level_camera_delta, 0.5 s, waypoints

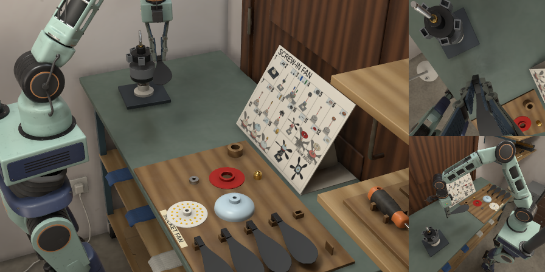R -153 880 1843, 1 100 -1, 99 0 14, 15. Base. Camera 1122, 0 54 84, 100 1 0

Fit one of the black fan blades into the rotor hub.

R433496592501505500485 B499500499
